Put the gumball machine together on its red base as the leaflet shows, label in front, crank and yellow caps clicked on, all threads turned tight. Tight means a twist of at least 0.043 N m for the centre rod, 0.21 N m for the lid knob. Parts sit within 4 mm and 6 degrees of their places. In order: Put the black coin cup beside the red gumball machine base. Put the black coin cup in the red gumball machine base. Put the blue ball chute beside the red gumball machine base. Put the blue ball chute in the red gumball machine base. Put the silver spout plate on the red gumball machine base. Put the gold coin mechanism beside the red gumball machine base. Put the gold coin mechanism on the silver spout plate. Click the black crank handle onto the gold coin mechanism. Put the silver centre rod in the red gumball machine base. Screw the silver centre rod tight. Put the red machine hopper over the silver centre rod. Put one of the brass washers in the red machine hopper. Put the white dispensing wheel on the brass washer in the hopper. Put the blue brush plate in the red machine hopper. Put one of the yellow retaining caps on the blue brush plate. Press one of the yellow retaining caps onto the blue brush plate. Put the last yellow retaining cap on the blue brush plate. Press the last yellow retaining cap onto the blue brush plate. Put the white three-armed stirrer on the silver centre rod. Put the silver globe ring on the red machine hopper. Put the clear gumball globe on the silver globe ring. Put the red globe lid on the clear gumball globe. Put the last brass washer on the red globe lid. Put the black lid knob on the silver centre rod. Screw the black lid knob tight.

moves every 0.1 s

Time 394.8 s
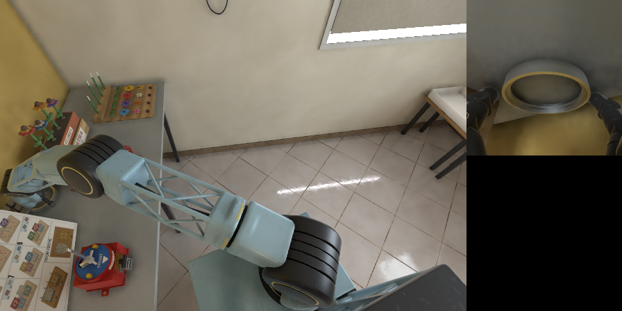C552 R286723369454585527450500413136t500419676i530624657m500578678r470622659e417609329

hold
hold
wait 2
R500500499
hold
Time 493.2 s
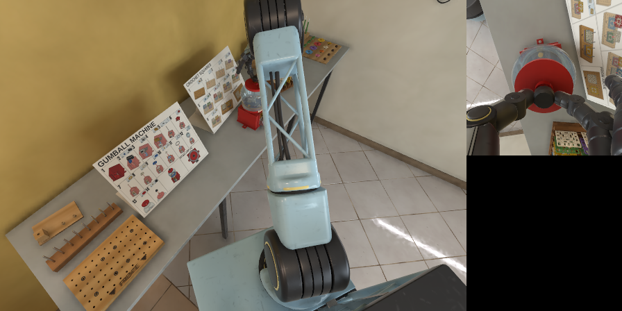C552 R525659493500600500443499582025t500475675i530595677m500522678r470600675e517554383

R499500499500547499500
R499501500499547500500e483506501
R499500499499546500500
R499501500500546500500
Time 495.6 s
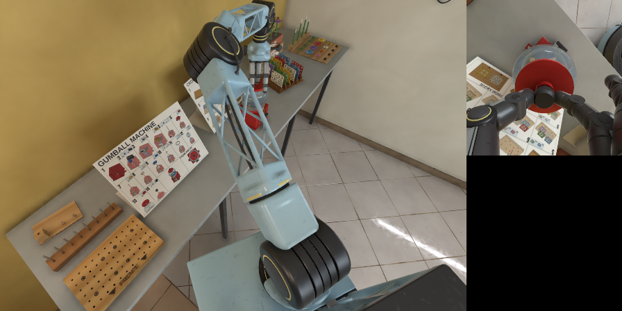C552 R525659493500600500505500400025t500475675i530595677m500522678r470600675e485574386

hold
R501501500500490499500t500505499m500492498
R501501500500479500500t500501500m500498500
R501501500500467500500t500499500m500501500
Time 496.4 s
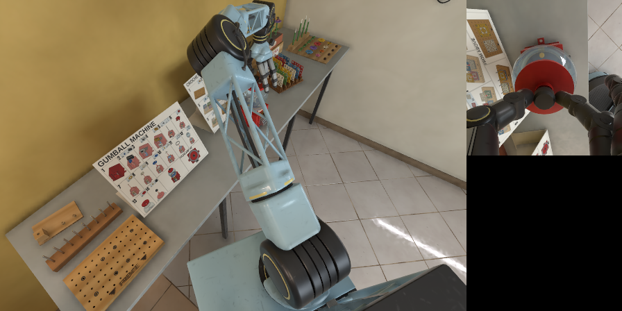C552 R525660493500600500572500430030t500472676i530595677m500526678r470600675e488569385

R500499500500455500500m500503499e509492500
R500500500500455501500
R500500499500455501500i500515492m500502500r500512493
R501499500500455500500i500522487r500515491
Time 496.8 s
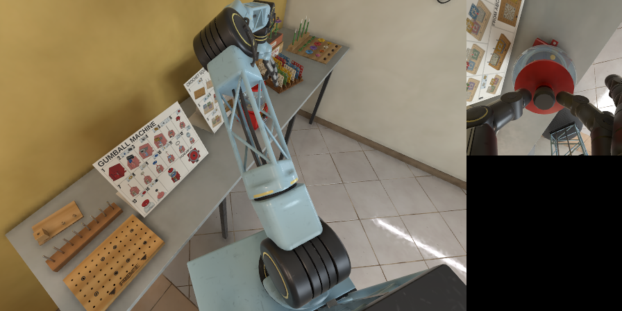C552 R525660493500600500599500488036t500469676i530597675m500528677r470602674e493566385

R500499500500454500500i500523486r500514491e508493499
R499499500501454500500i500515489m500501500r500509493
R499500500501454500500i500509492r500506495
R500500499500454500500i500506495r500505496
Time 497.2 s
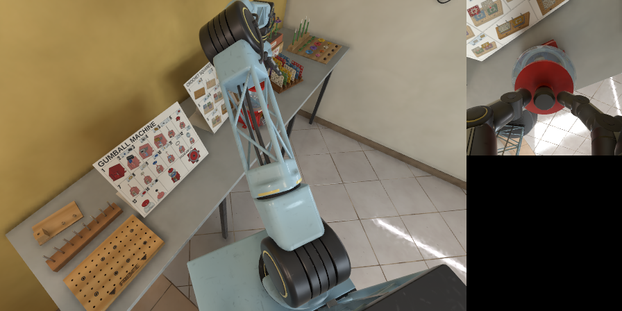C552 R525660493500600501586499552037t500469676i530620661m500529678r470615665e497562384

R501500499500454500500r500506495
R500499500500453501500
R500499500500453500500r500505496e512494500
R500500500500454500500r500505496
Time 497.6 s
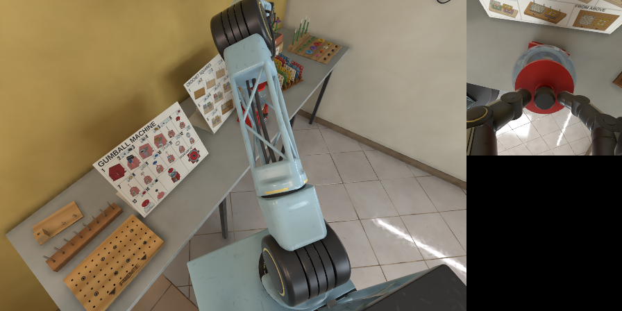C552 R525660493500600500534500594037t500469676i530625657m500530678r470619662e502559384

R500500500500454500500
R501499500500454500500r500504496
R500499500500454500500e512495500
R499500500500454500500r500502498
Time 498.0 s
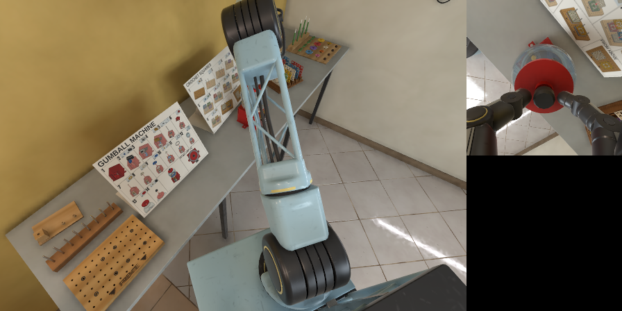C552 R525660493500600500469500595037t500469676i530624657m500530678r470623658e508557384

R499500500500453501500
R501499499500454501500
R501499500500454500500e512496499
R499500500500454500500
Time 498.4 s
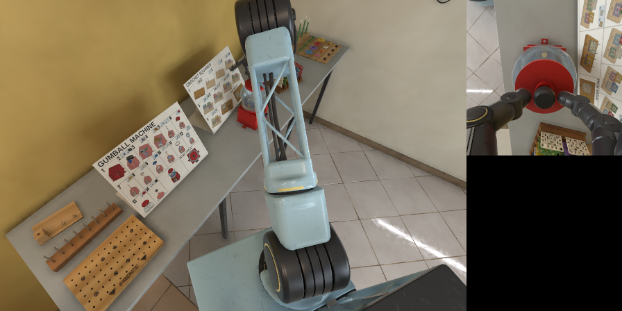C552 R525660493500600500417500555038t500469676i530624657m500530678r470625657e514554384

R499500500500454500500
R501500500500454500500
R501499500500453500500
R499499500500453501500
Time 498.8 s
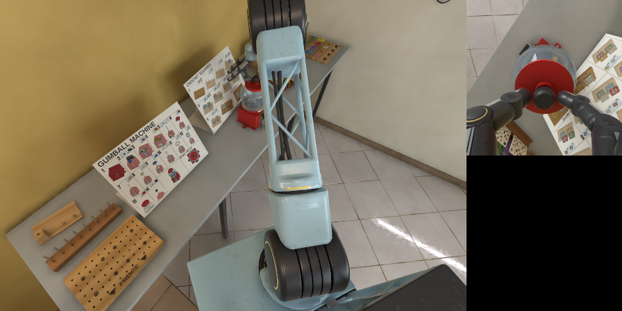C552 R525660493500600500400500491038t500469676i530624657m500530678r470625657e520553384

R500499500500454501500e513498500
R501500500500454500500
R500500500501454500500
R499500500500454500500
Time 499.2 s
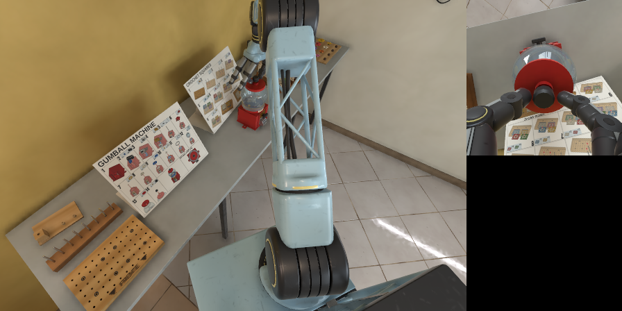C552 R525660493500600500428500431038t500469676i530624657m500530678r470625657e526553384

R501500500500456500500
R500500500500470501500
hold
hold
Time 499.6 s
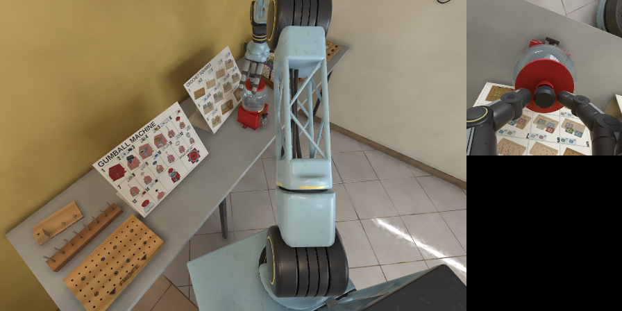C552 R525660493500600500464500407038t500469676i530624657m500530678r470625657e530553384

hold
Rt500501500m500499500
Rt500505500m500496500
hold
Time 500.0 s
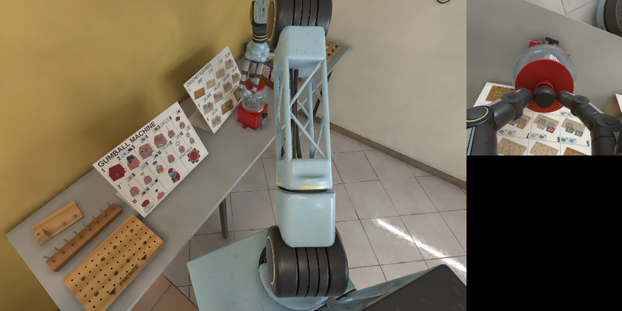C552 R525660493500600500463500407033t500471676i530624657m500528678r470625657e530553384

Rt500505500m500496500
Rt500505500m500496500
Rt500501500m500496500
Rt500499500m500499500
Rt500503499m500495499r500499501
Rt500508498i500496503m500490497r500493506
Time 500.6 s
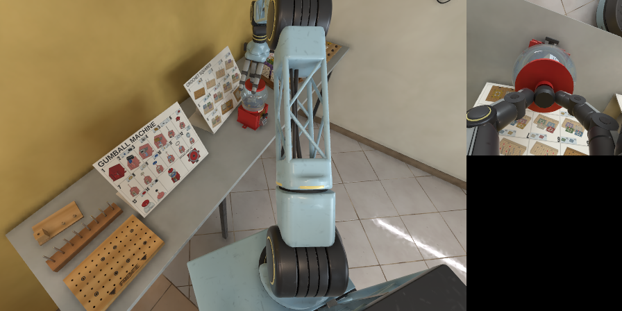C552 R525660493500600500463500407027t500474676i530624657m500524678r470624657e530553384

Rt500511496i500492507m500486495
R500500500500502500500t500510497i500492506r500492506
R500500500500517499500t500510497i500492506m500486495r500492506
R500500500500535499500i500492506r500492506
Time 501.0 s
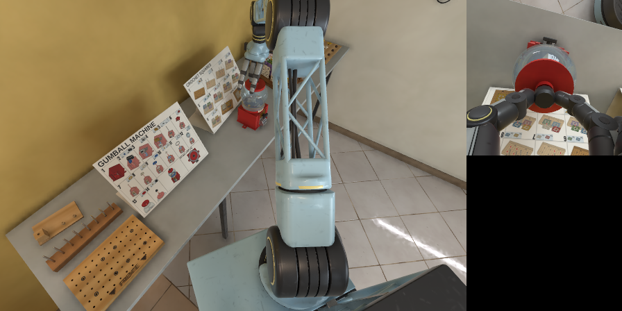C552 R525660493500600500449500414024t500475675i530614665m500523678r470614665e529553384

R500500499500546500500i500492505r500492505e482500499
R500500499500549500500i500492505r500492505
R500500499500549500500i500492505r500492505
R500500500500548500500i500492505r500492505
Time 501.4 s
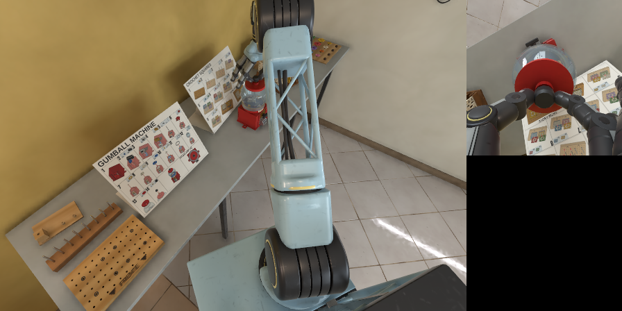C552 R525660493500600500405500467024t500475676i530605672m500523677r470605671e523553383

R500500499500548500500i500493504r500492505
R500500499499548499500
R499500499499547499500
R499500500500546500500i500498501r500499500
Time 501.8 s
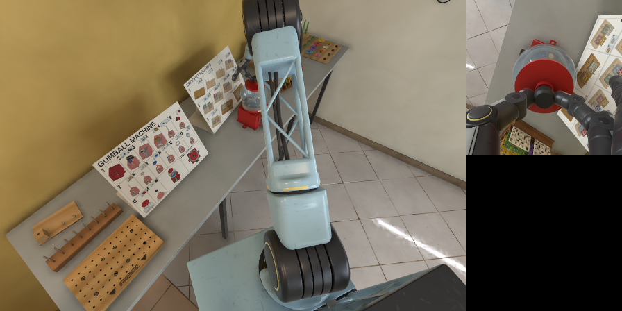C552 R525660493500600500406500534024t500475676i530599675m500523677r470598675e517554384

R500500499500546500500e484504500
R499501499500546500500
R499501500500546500500i500498500r500498501
R499500499500546500500
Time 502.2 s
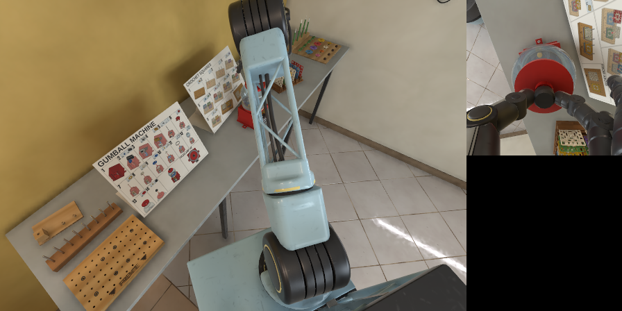C552 R525659493500600501447499585024t500475676i530597676m500523677r470597675e511555384

R499501500499546500500i500498500r500497501
R499501500499546500500
R499501500500547500500e484507501
R499501500500547500500
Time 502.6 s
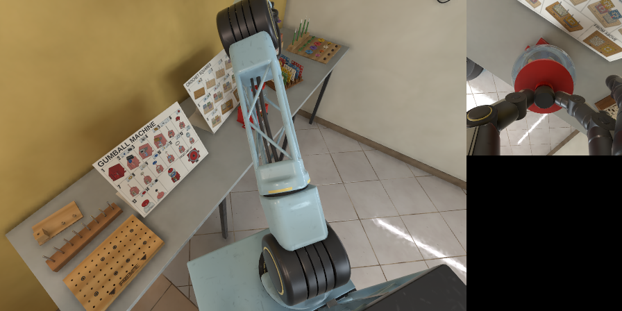C552 R525660493500600500512500599024t500475676i530595676m500523677r470595676e505558384

R499501500500546500500
R499501500500546500500
R500501500499546500500
R499501500499546500500e485510502
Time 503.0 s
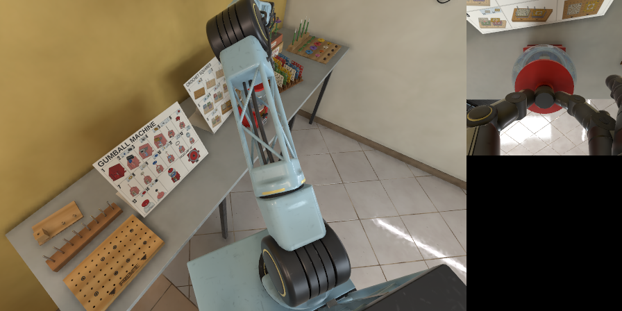C552 R525660493500600500570500571024t500475676i530595676m500523677r470595676e500560384

R500501501500546500500
R499501500500546499500
R500501500500547500500
R500501501499547500500
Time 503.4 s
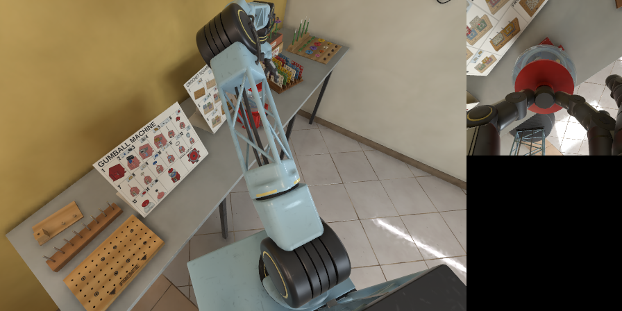C552 R525660493500600500599500512024t500475676i530595676m500523677r470595676e494564384

R500501501499546500500e490512502
R501501501500545500500
R500501500500545500500
R501501500500545500500e489511502
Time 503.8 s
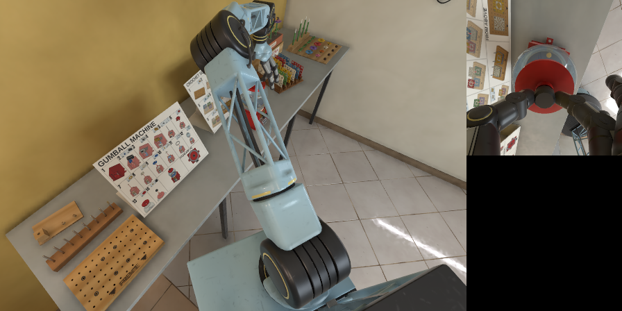C552 R525660493500600500586500449024t500475676i530595676m500523677r470595676e490567385

R501501501500545500500e487514502
R501501500500545500500e485518503
R502501500499546500500e480529505
R502502500499548500500e475540507
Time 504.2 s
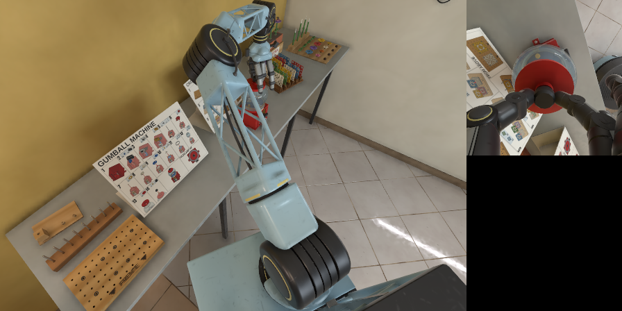C552 R525660493500600500537500407024t500475676i530595676m500523677r470595676e484575386

R501501500499543499500e477542507
R501501500500526499500
R502501500500509500500e495512502
hold
